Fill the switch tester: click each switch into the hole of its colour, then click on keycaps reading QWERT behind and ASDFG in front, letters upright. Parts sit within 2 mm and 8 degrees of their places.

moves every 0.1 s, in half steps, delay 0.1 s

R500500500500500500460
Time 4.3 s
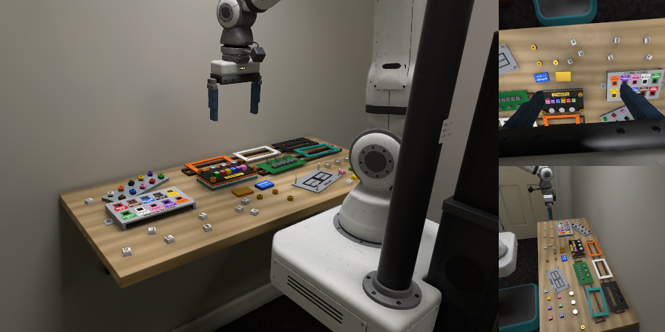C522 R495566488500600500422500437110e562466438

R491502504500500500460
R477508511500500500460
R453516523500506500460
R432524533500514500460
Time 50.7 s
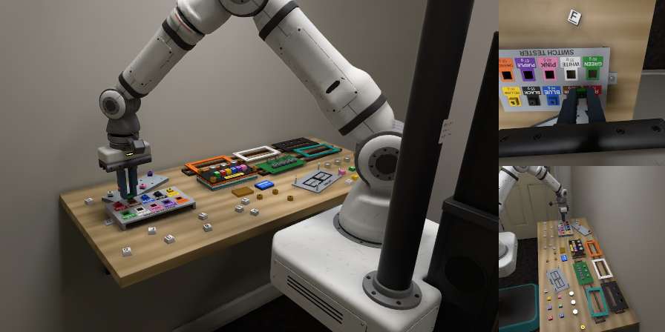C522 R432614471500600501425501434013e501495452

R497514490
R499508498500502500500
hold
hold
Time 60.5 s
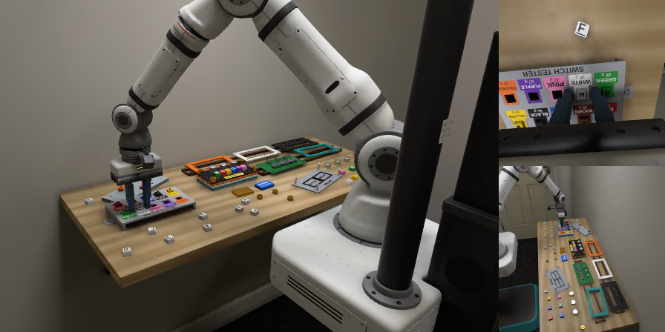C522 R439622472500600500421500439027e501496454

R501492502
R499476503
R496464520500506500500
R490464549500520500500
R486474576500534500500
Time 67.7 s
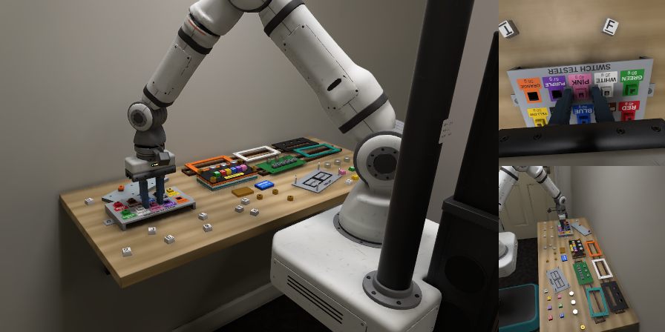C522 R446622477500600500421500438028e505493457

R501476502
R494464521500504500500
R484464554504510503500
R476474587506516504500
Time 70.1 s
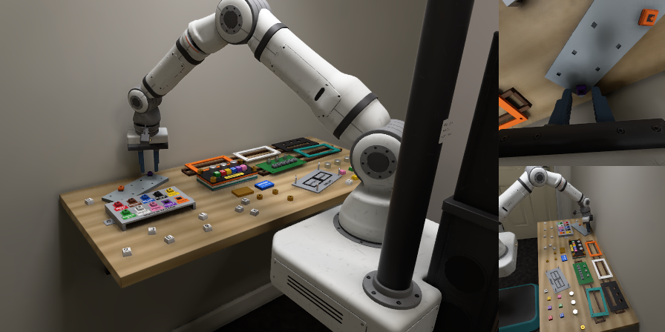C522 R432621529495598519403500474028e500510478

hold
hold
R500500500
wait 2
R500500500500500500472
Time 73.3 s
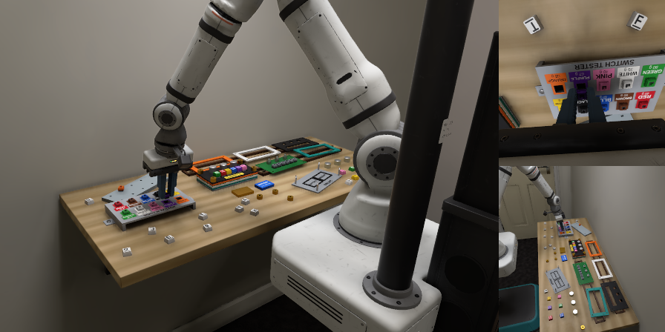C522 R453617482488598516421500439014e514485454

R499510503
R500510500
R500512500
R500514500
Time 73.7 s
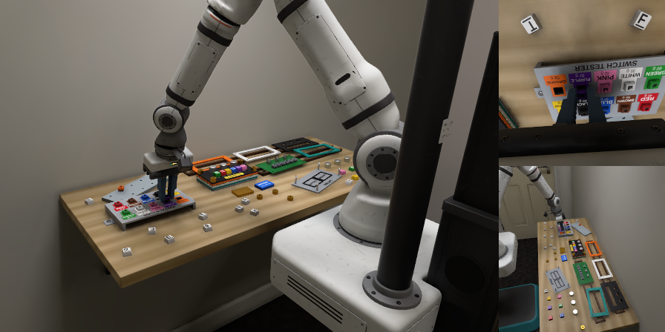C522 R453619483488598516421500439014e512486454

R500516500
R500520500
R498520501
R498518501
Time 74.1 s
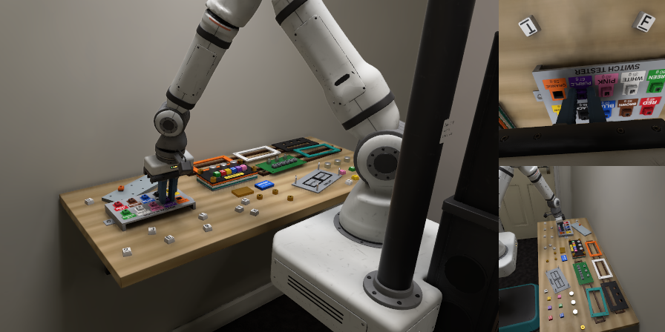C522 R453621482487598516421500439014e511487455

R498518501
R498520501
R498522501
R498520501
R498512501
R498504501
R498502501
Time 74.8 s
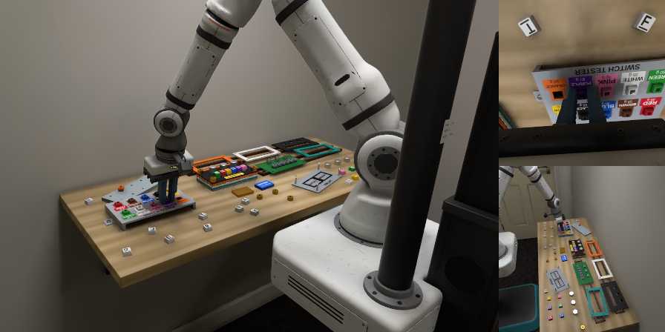C522 R453621482488598516421500439014e511488455

hold
hold
R498502501500500500514
hold
hold
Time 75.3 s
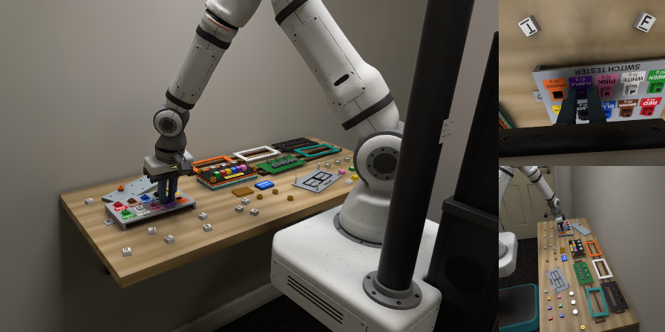C522 R453621482488598516421500439015e511488455

hold
hold
hold
R498494501
R498478501
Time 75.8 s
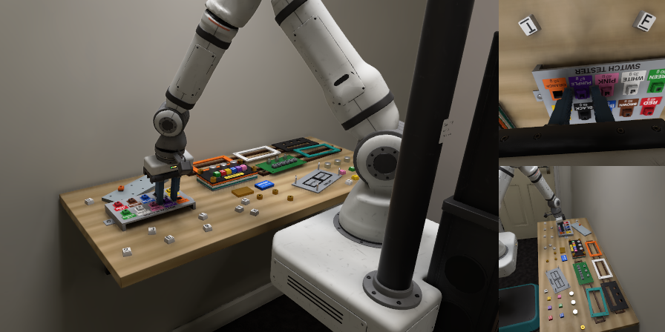C522 R453621483488598516421500439028e511488455

R481466511497504499500
R451464528495514498500
R422474545493526495500
R409488551490532494500
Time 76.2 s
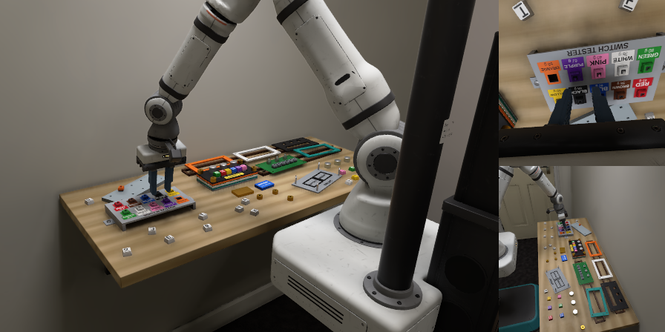C522 R447615486490598515417500444028e512487455

R408496553488536494500
R407500556488538494500
R412506552488538497500
R422512545488536497500
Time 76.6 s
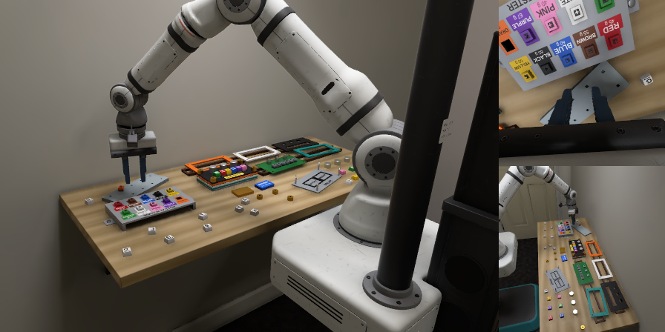C522 R428614497498600508406501467028e501499462

R445516533488532499500
R468516517491528500500
R487512506494520501500
hold
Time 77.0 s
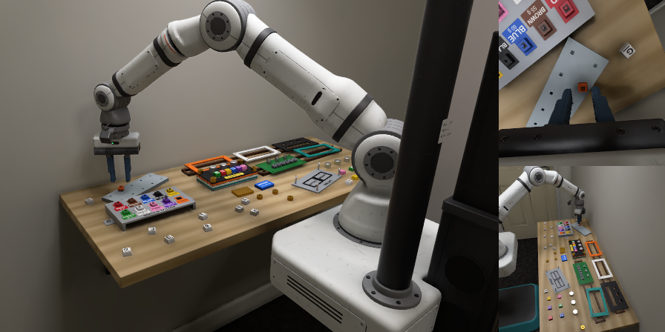C522 R418617503500600501401500488028e493512469

R500502500
hold
hold
R500514500
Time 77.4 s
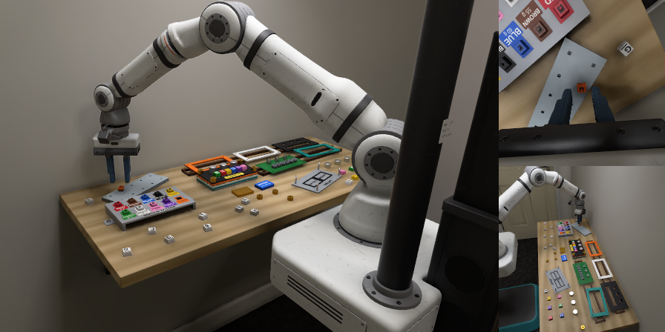C522 R418618503500600500400500491028e492514469

R502526499
R502528499
R500518500
R500510500
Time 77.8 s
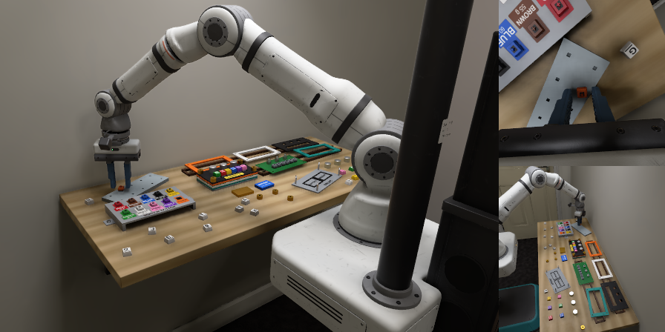C522 R418622503500600500400500491028e491515470

hold
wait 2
R500500500500500500472
hold
hold
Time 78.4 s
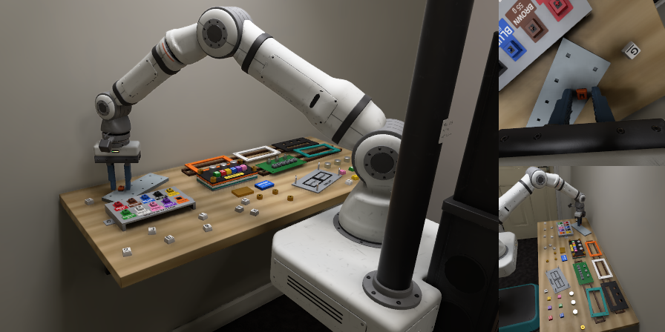C522 R418623503500600500400500490028e491516470

hold
hold
hold
R499490498
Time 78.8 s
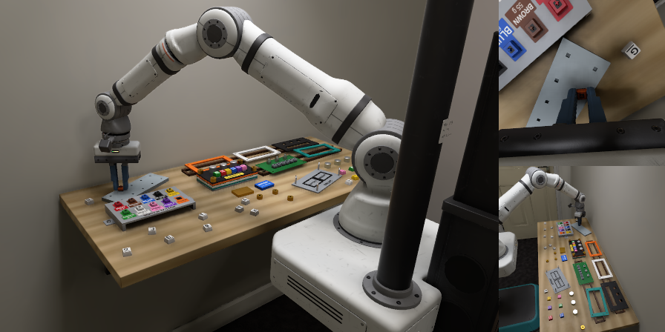C522 R418623503500600500400500490014e491516470

R502474499
R517458494500494500500
R546448484500484500500
R580454472500474500500
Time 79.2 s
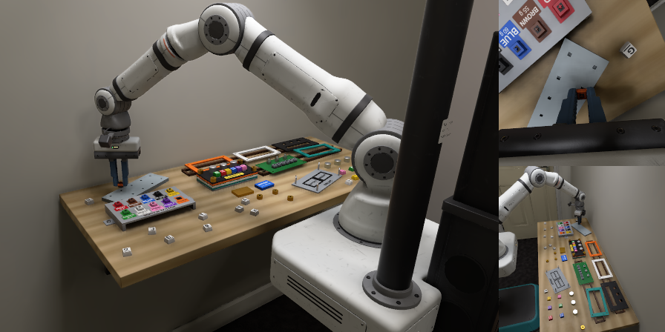C522 R419619502500600500401500489014e493513469

R609470463500468500500
R626490457499464498500
R631500454501464497500
R620508458501464497500
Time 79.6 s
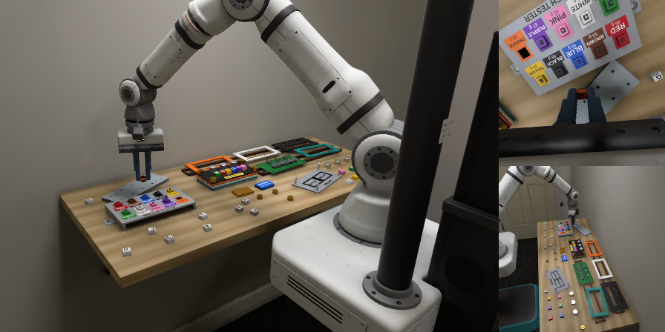C522 R439613495499600500405499469014e505496464

R597516466499464498500
R563522478499466498500
R531522490499472498500
R510516497500480500500
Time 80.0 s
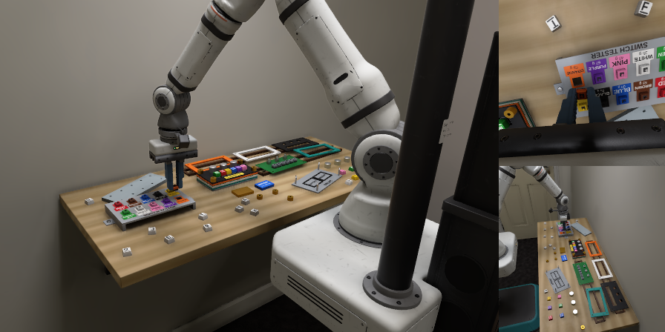C522 R459615489500600500416500446014e514487461

R502508499500490500500
hold
hold
hold
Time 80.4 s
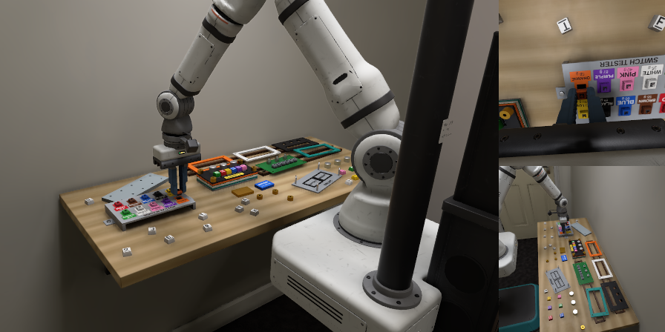C522 R460617488500600500421500439014e514488461

R500508500
R502516499
R502518499
R500516500
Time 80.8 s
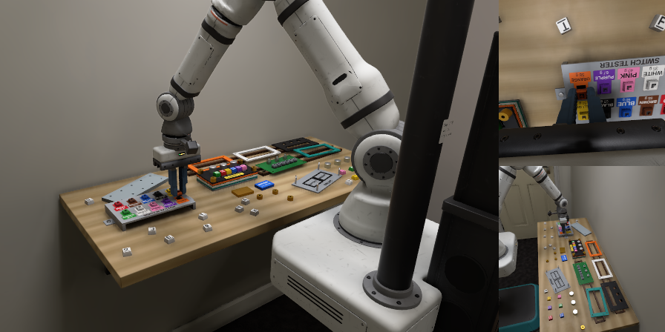C522 R460619488500600500421500439014e513488462

R500516500
R500520500
R498522501
R498522501
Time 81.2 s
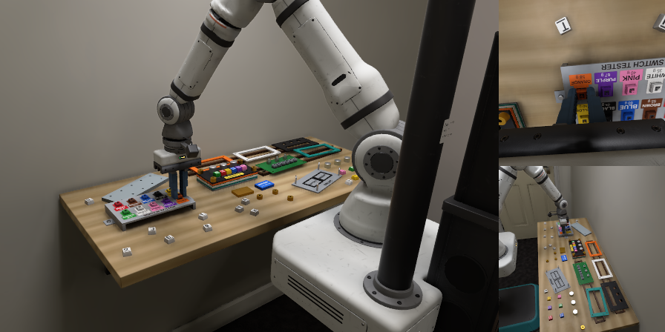C522 R460621488500600500421500439014e512489462

R498520501
R498518501
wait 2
R498510501
R498502501
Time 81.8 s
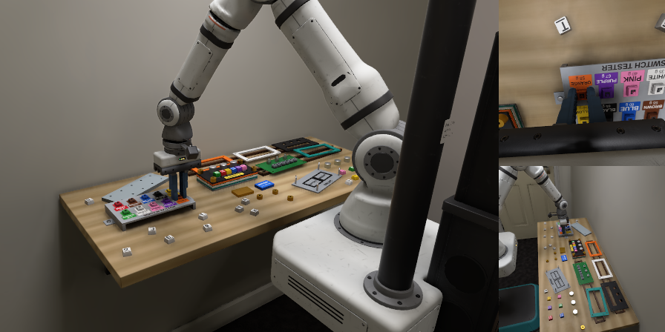C522 R460622488500600500421500439014e512490463

hold
R498500501
hold
hold
R498500501500500500514
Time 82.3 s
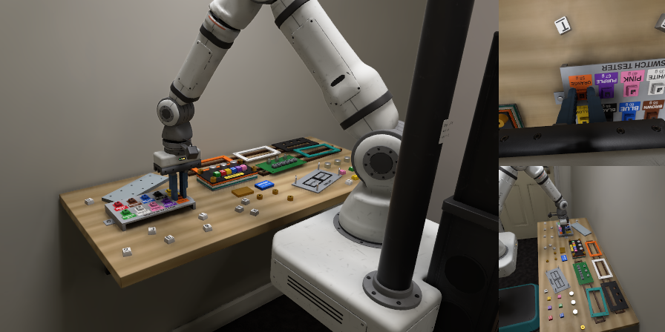C522 R460622488500600500421500439014e512490462

hold
hold
hold
R502492499
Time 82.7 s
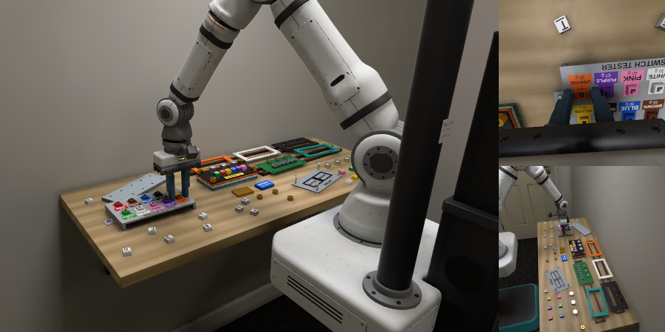C522 R460622488500600500421500439028e512490463

R502476499
R494458483500502500500
R485446456500506500500
R476452427500508500500
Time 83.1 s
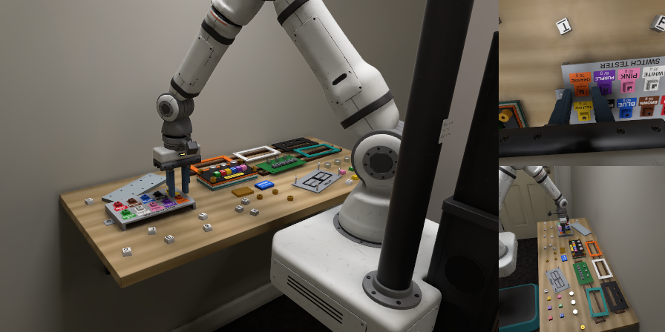C522 R460617487500600500421500439028e514487461

R470470406500510500500
R465488395500510500500
R465498390500510500500
R465500390498510501500
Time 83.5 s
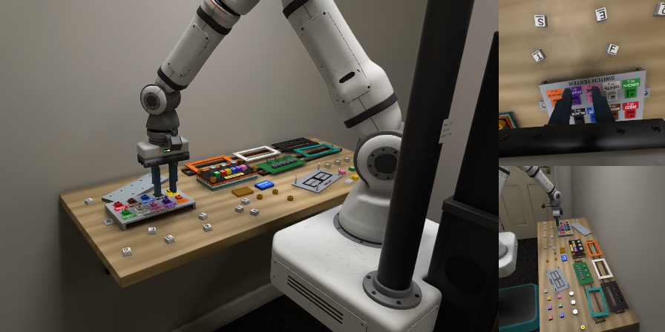C522 R454611470500600500417501444028e515484451

R465500390498512501500
R464504393498512501500
R465514395500510500500
R469528408498510501500
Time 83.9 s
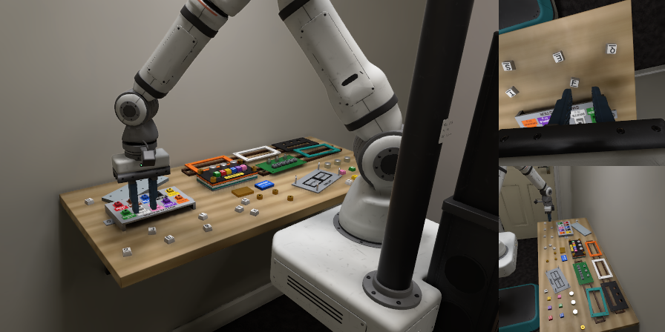C522 R447611448500600500413500451028e511485440

R477546429498510501500
R485548456498510501500
R495536480500508500500
R500518496500506500500
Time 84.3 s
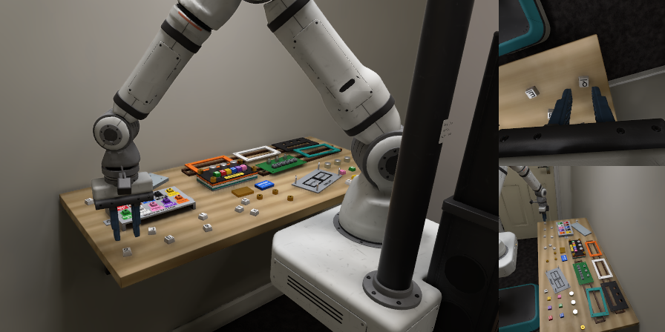C522 R442618433500600500410500457028e504490433

R501506502
hold
hold
hold
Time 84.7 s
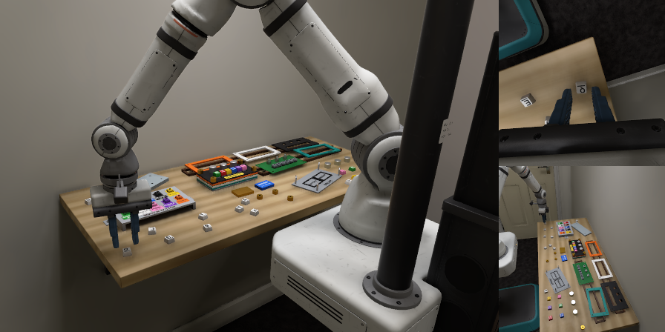C522 R442621432500600500408500460028e502492433

R500514500
R500528500
R500530500
R502520499
R502512499
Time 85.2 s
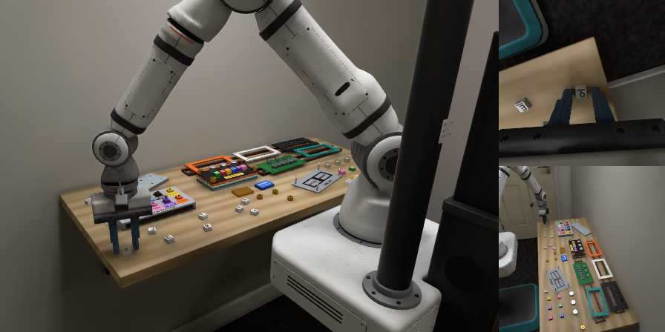C522 R442625432500600500408500460028e500494433

R500508500
R500504500
hold
hold
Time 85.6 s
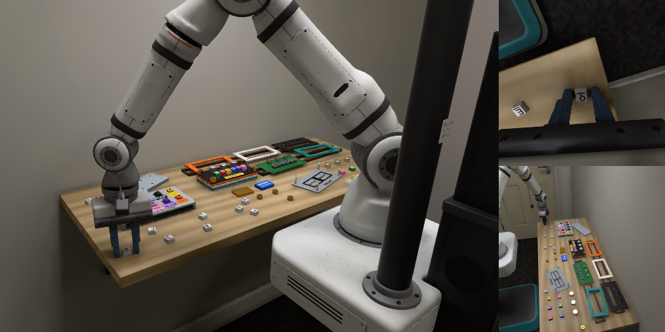C522 R442627432500600500408500460028e499495433

hold
R500500500500500500472
hold
hold
hold
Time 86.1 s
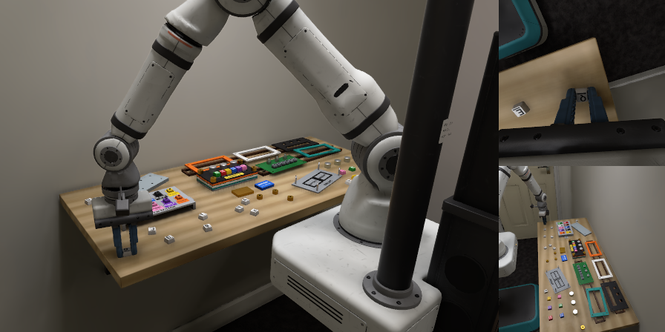C522 R442627432500600500408500460017e499495433

R500496500
R500482500
R499464503
R493442519500496500500
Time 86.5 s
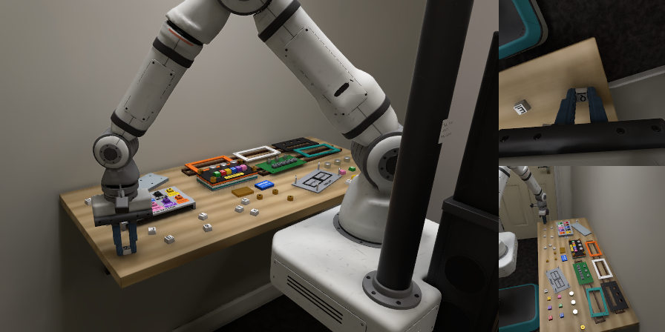C522 R442625432500600500408500460017e500494433

R485428538500492500500
R474434566500490500500
R465454588500488500500
R459478604500488500500
